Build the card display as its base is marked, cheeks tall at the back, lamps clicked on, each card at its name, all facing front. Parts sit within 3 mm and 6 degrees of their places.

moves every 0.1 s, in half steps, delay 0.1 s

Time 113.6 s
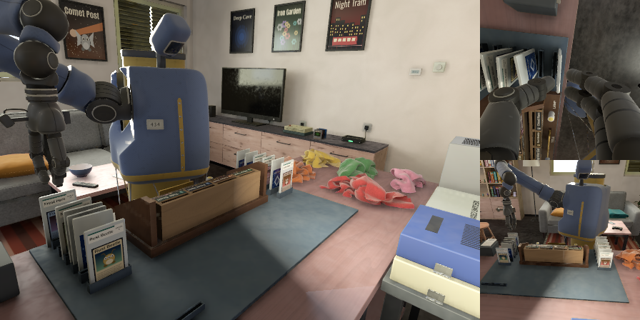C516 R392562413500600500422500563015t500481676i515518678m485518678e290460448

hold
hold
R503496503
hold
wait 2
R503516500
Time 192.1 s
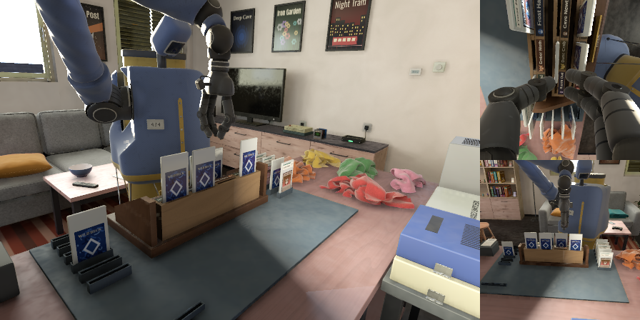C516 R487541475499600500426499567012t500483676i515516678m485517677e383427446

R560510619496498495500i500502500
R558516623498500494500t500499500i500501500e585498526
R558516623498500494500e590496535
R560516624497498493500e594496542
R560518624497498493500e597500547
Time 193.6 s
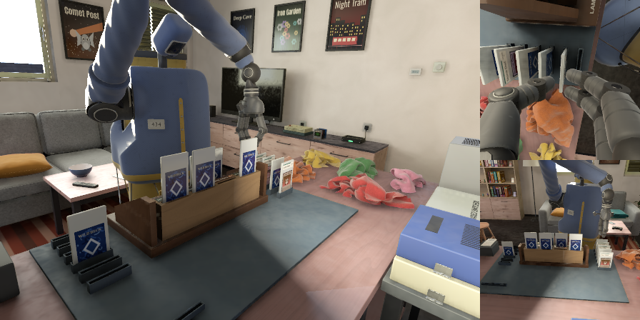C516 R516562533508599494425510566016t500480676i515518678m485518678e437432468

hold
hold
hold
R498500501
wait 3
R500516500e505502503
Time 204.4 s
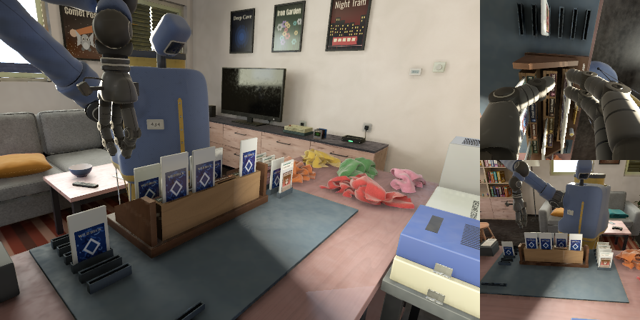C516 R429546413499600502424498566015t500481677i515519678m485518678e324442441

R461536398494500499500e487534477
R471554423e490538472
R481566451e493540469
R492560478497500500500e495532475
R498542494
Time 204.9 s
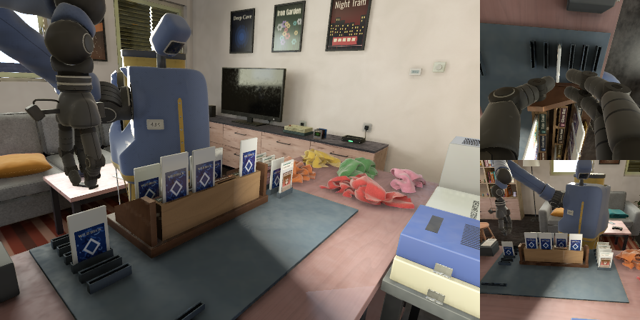C516 R421558393500600500424500566015t500481677i515519678m485518678e322450435

R501520502
hold
hold
hold
hold
hold
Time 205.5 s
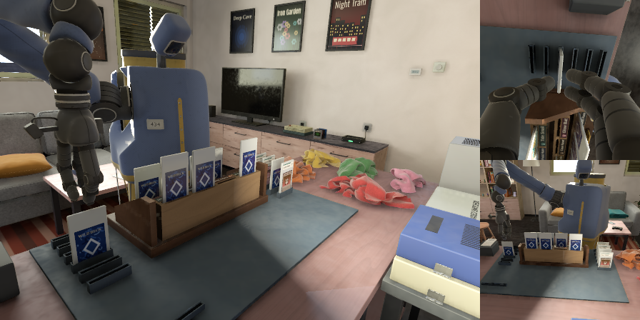C516 R421562392500600500425501566015t500481677i515519678m485518678e322451434

hold
R501514504
R501532504
R501542502
R501538502t500504500i500496500m500495500
R501532502t500505500i500495500
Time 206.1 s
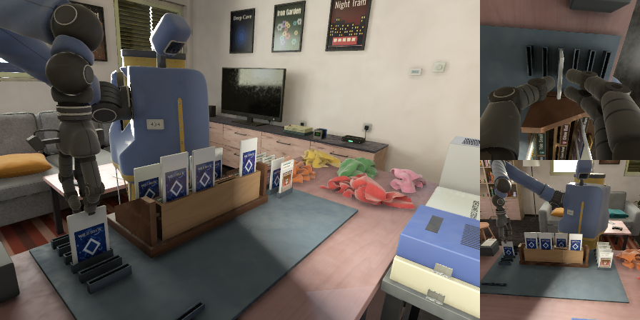C516 R421570392500600500425500566014t500481677i515518678m485518678e322455431

R500524503t500505500m500495500
R501514504t500505500i500495500m500494500
Rt500505500i500495500m500495500
Rt500499500i500495500m500499500
Rt500506497i500496498m500495497
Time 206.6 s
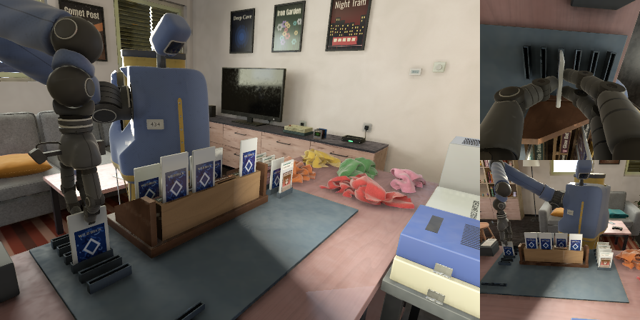C516 R421574392500600500425501566004t500486677i515512679m485512679e322457430

Rt500513494i500492496m500490495
Rt500519491i500489494m500487494
R501494502
R500476503i500488495m500487495e502488509
R501452504
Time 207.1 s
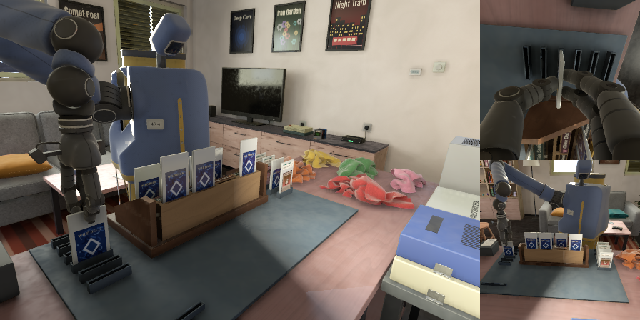C516 R421573392500600500425500566001t500488676i515512677m485511678e322456430

R501426504
R503406503
R506388511e505452535
R515378521e512444540
R531388547e520446538
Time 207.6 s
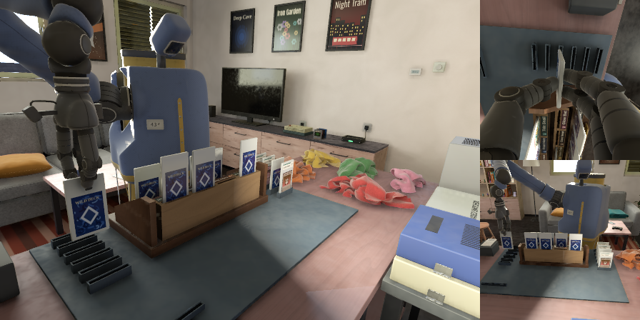C516 R422548394501600499425501566001t500488676i515512678m485511678e322445439

R549410573e530452530
R561440595501502502500e536462519
R568464607e541466516
R572476611501500502500e550452529
R574478613e554452531
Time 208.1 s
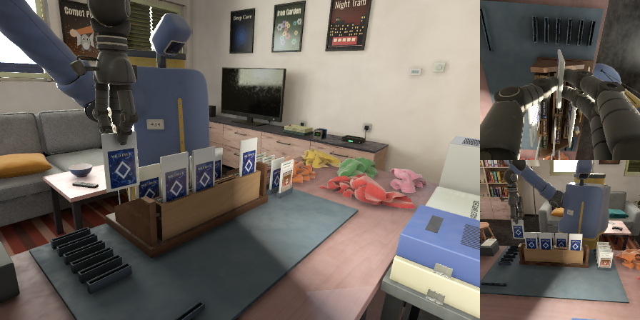C516 R437534417500600499425500566001t500488676i515512678m485511678e331432447

R573478616503500500500e552466520
R572480614e550478508
R572480611504500499500e553482506
R572480611e558482507
R574480613503500500500e563482508
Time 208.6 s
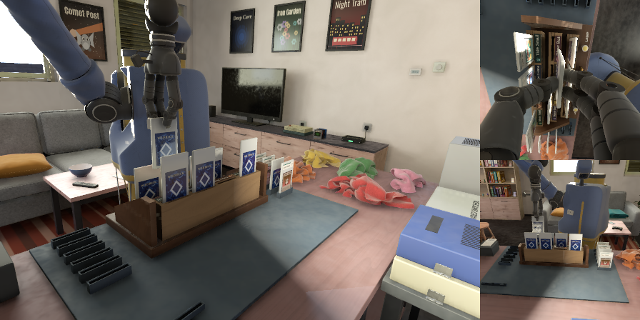C516 R456529446499600500425499566001t500488676i515512678m485511678e346423452

R574480613503500500500e567488503
R575482614e572498493
R574482613e573496498
R574480613504500499500e576490508
R572486611e580490513
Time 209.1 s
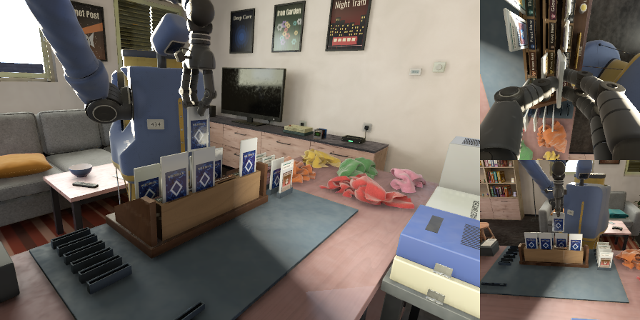C516 R474524474498600500425498566001t500488676i515512678m485511678e366419455

R567512605503502500500e587502502
R560544593e588518488
R542584561503500500500e578536465
R522612531e564550448
R507616512e549556443
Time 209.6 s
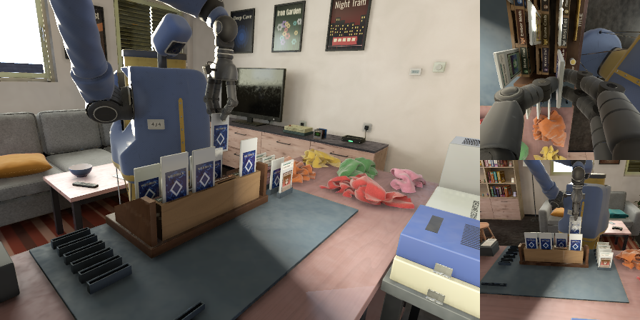C516 R487538493497600501425497566001t500488676i515512678m485511678e388423453

R502602506e539552450
R501574504e528538465
R501548504e517526476
R501522504e506514485
Re498508491
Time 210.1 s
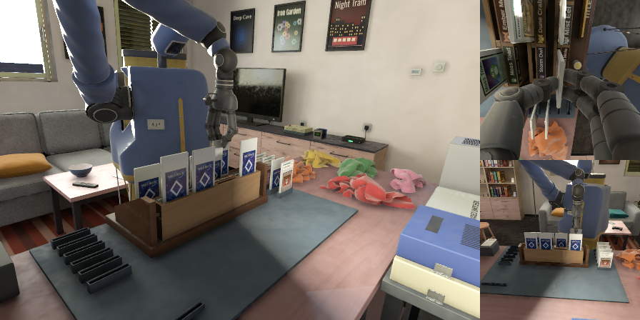C516 R487556494497600502425497566001t500488676i515512678m485511678e395431445

R501498502
hold
R501498502
R500502500503498500500
R500508500
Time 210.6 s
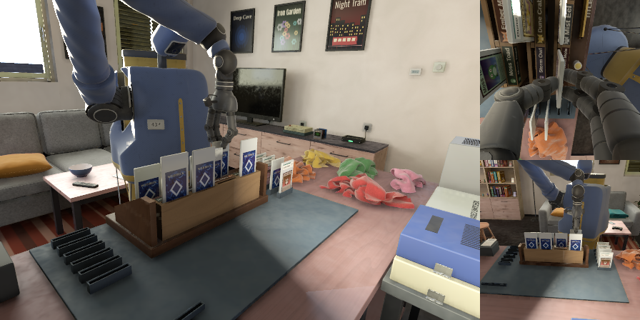C516 R487556494498600503425496566001t500488676i515512678m485511678e395432445

R499510498503498500500
R498510501
R500510503
R503510503
R503510503
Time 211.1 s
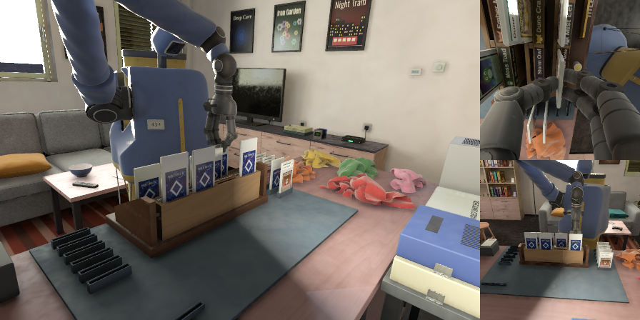C516 R487559493497600504424495565001t500488676i515512678m485511678e396434442

R501510502
R500510503
R500508503
R503508503
R503510503e505502496
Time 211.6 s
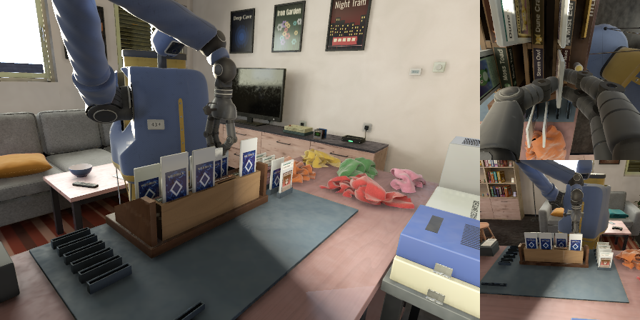C516 R487563493497600504424495565001t500488676i515512678m485511678e397436441

R503510503
hold
R500500503
hold
hold
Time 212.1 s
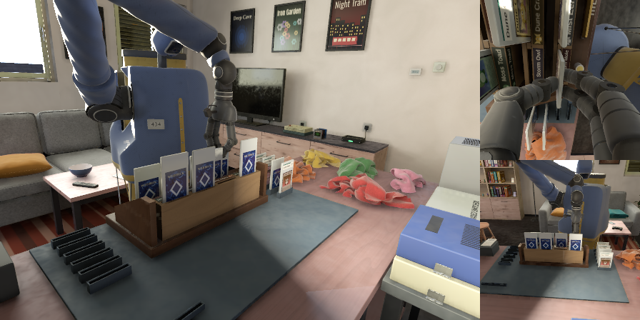C516 R487564493497600504424495565003t500487676i515512678m485512678e398436441

Rt500511495i500491496m500490496
Rt500503499i500497499m500497499
Rt500499500i500501500m500501500
Rt500498500i500502500m500502500
Rt500497500i500503500m500503500
Rt500496500i500504500m500505500
Rt500493500i500506500m500507500
Rt500495500m500505500
hold
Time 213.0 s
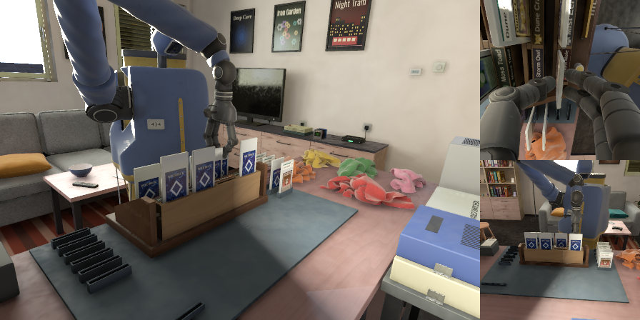C516 R487564493497600504424495565017t500480676i515519678m485519678e398436441

hold
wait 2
Rt500504500i500496500m500495500
hold
Rt500504500i500496500m500494500
Rt500504500i500496500
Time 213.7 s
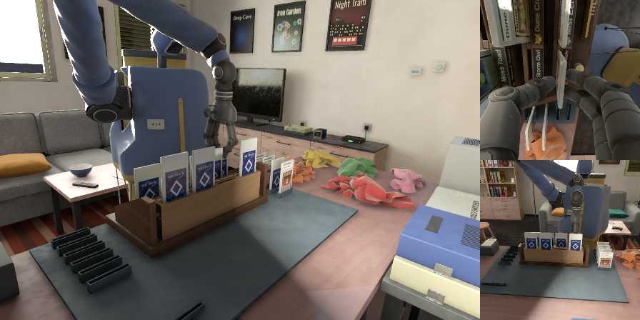C516 R487564493497600504424495565011t500483676i515516678m485515678e398436441

Rt500502499i500499499m500498499
Rt500507497i500494498m500494497
Rt500502499i500498499m500497499
Rt500508498i500494499m500493498
Rt500513495i500491497m500489496
Rt500515494i500489496m500488495
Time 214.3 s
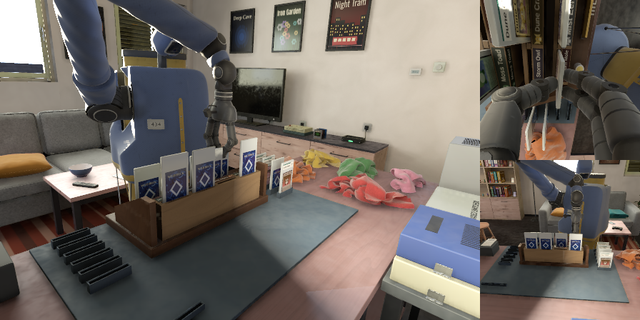C516 R487564493497600504424495565002t500487675i515512677m485511677e398436441

Ri500489496m500487495
Rt500513494m500488495
Rt500512495i500490497m500489496
Rt500511495i500491497m500490496
Rt500510496i500492497
Rt500507497i500495498m500494498
Rt500502499i500498499m500498499
Rt500499500i500501500m500501500
R501500502t500498500i500502500m500502500
Rt500497500i500503500m500503500
Rt500496500i500505500m500505500
Rt500494500i500505500m500506500
hold
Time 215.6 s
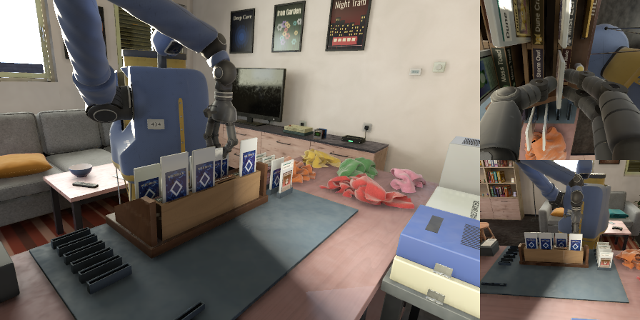C516 R487564493497600504424495565011t500483676i515516678m485516678e398436441

hold
Ri500501500
hold
hold
Rt500500501
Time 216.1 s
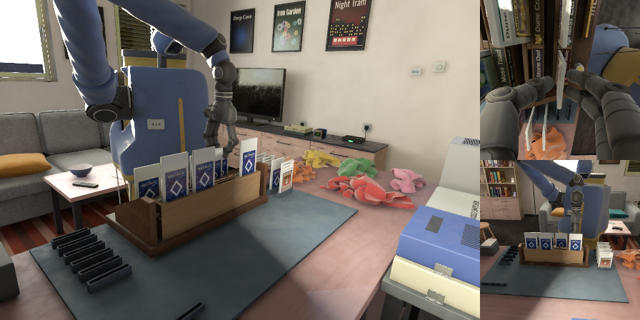C516 R487564493497600504424495565018t500479676i515519678m485519678e398436441

hold
hold
hold
hold
R501480504
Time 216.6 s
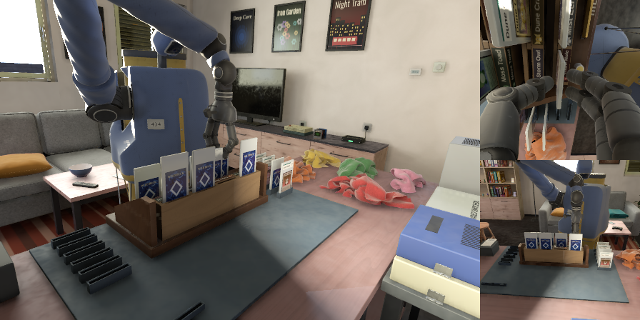C516 R487564493497600504424495565018t500479677i515519678m485519678e398436441

R501458504i500501500
R503438503t500505498i500498499m500497499
R506428508t500501499i500499500m500499500e473468527
R525426524499500498500t500506498i500497499m500496499e492464538
R547434542495500497500t500510497i500493498m500493498
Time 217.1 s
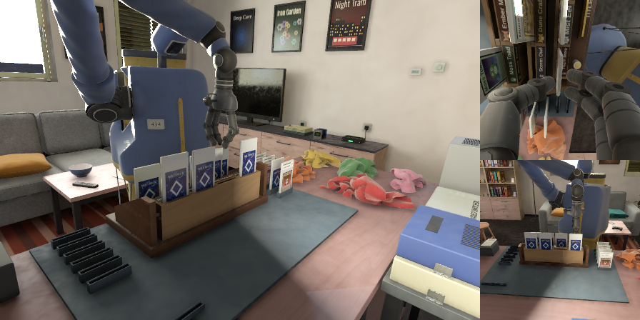C516 R488551494498600504424496565015t500481676i515518677m485518677e393429447

R570462561493500495500t500514494i500490496m500490496
R587492576492500493500t500495502i500502501m500503501e589488549
R592512582492500493500e601494552
R592516582492500491500i500507503m500507503e601498555
R588524580492500491500e601506552
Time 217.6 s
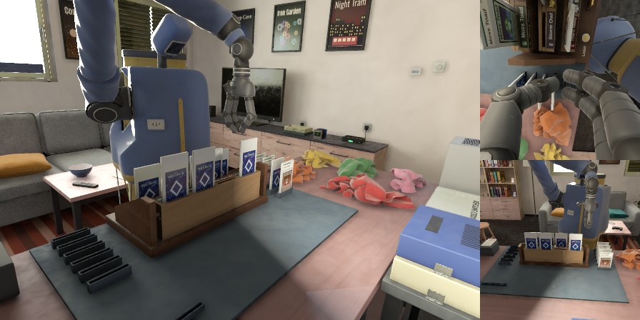C516 R508546511502600498424503565012t500482676i515517677m485517677e415424462

R580538574492500491500e599514549
R563556555e583526533
R539566535498500494500
R518558516
R505540506
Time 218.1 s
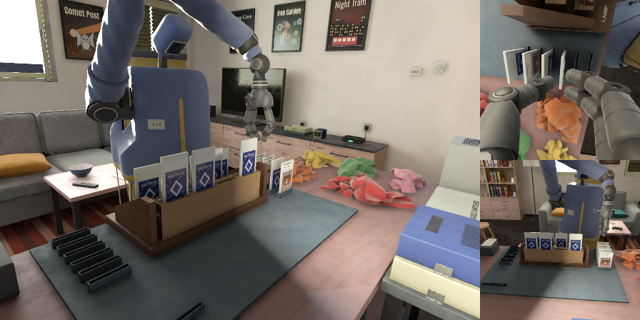C516 R524559525507600493425510565016t500480677i515518678m485518678e436430470

R498520501
hold
hold
hold
R500516500
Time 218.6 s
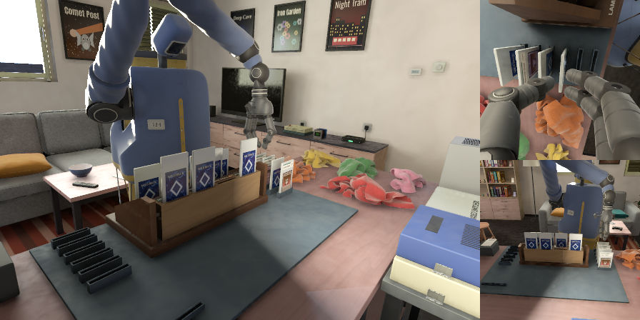C516 R524562526508599494425510565016t500480677i515518678m485518678e437431469

R502534499499502498500
R501542502
R501540502t500504500i500497500m500496500
R498534501t500505500i500496500m500495500e519514498
R498528501t500505500i500496500m500495500
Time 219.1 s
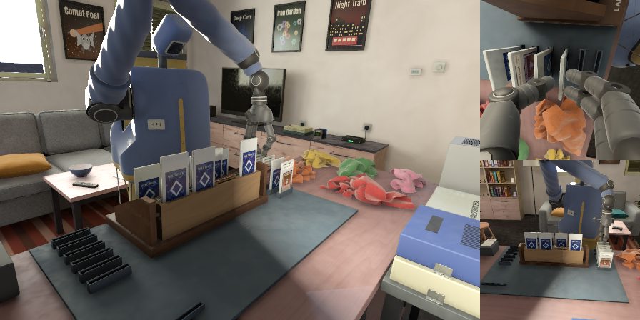C516 R524572525509599493426511566011t500483677i515516678m485516678e442436467

Rt500505500i500496500m500495500
R500504503t500505500i500496500m500495500
Rt500501500i500496500m500499500
Rt500502499i500499500m500498499
Rt500508496i500496498m500494497
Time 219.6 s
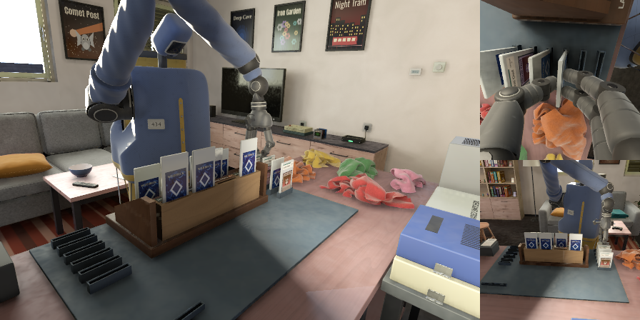C516 R524574525509599493426511566005t500485677i515513678m485513679e443437467

Rt500515493i500492496m500489495
R500496503t500519491i500488494m500486494
R500478503t500517492i500488495
R501454502
R501430502
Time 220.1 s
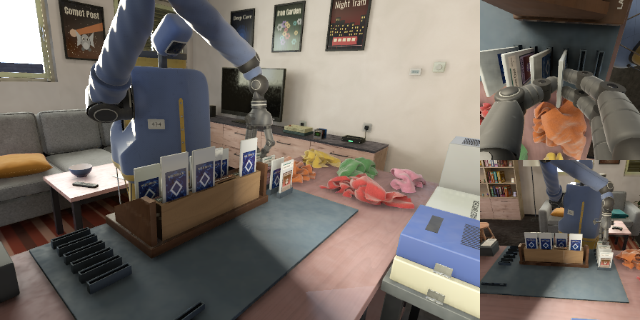C516 R524570525509599493425511566002t500488676i515512677m485512678e441435468

R498412501e457460514
R497392500498504501500e445450521
R496378495498510501500e439448524
R494372489501518502500e438450522
R491372479501528502500
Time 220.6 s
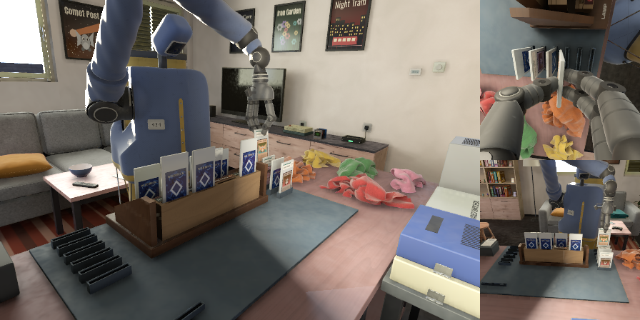C516 R524542524508599492430511571001t500488676i515512678m485512678e427422473

R486382467501546502500
R482394455501562502500
R480420447503570503500
R477444444503574503500e470492491
R477464444503576503500e469488500
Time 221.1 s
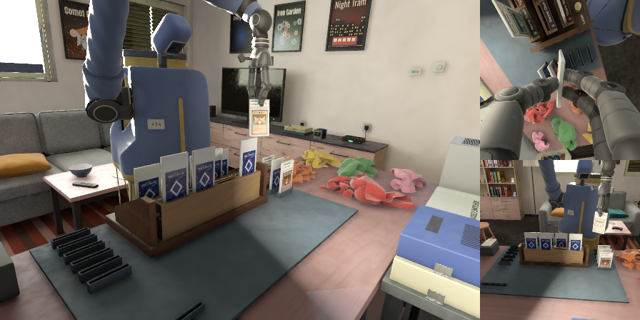C516 R519518512503600492476508597001t500488676i515512678m485512678e414416473

R477470444501578502500e464482506
R477474444503578500500e465488498
R476474442503576500500e462486500
R476476442502576499500e464492493
R476474442502576499500e462490497
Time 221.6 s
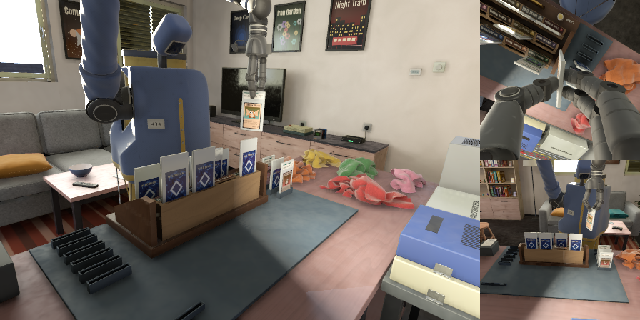C516 R512511496499600495544505590001t500488676i515512678m485512678e404413473

R476474442502576499500t500515493i500487494m500486494e462492497
R477472444502576499500e466498486
R477474446500576497500e464498488
R477476444500576497500e462494495
R476474445500576497500e462496495
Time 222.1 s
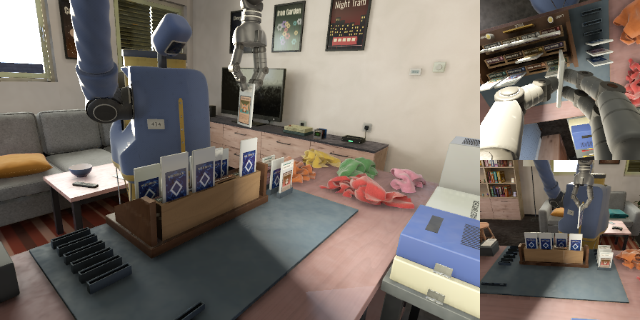C516 R506505480499600499591501541001t500488676i515512677m485512678e393412470

R476474445500574497500e463492502
R477476444497576497500e465496498
R477480444497576497500e470502488
R477496444497576497500e470502488
R476518445497574497500e471510477
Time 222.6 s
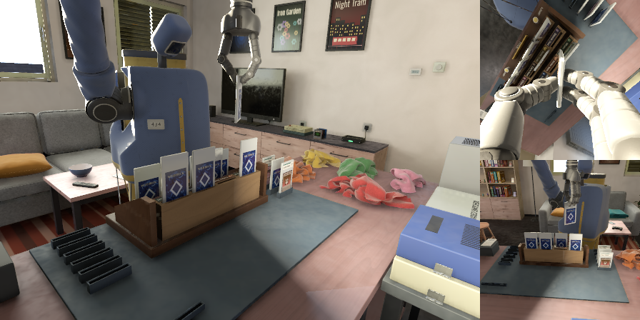C516 R499501465502600498597498474001t500488676i515512677m485512678e384411469

R478554454497566497500e480530450
R483586460497556497500e488550425
R489610470499540498500e500556420
R495618484499524498500e506556425
R497610497498510501500e512552439
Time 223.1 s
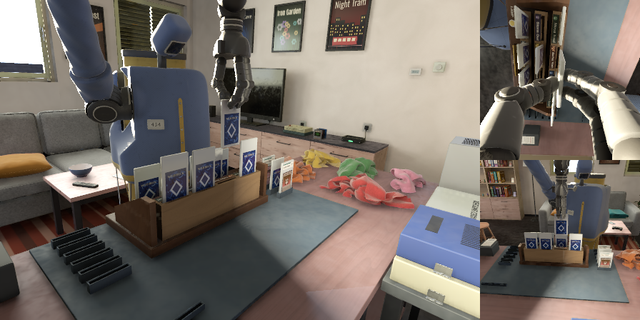C516 R495527455502600496576496435001t500488676i515512677m485512678e382422452

R500594503e514548447
R501566504e511546450
R500544503499500498500e506536459
R500522503e500522477
Re498508491
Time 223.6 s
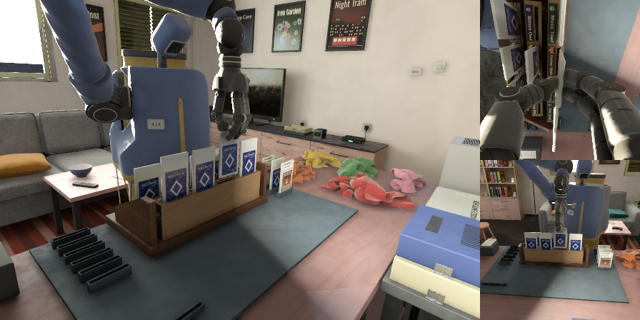C516 R495540454503600496575495434001t500488676i515512677m485512678e385431442

R501496504
hold
hold
R501502502503500500500
R500506503504498502500
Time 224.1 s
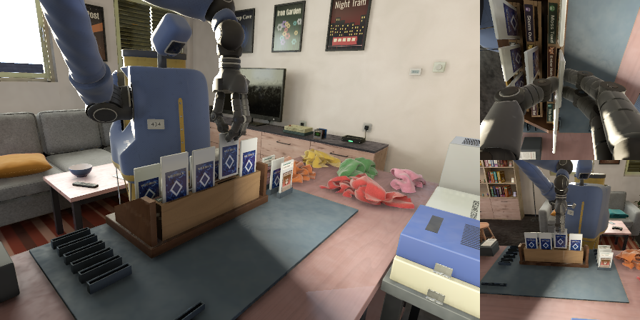C516 R495540455503600496575496434001t500488676i515512677m485512678e385432442

R500510503
R500510503501498502500
R501510504
R501508502
R501510502
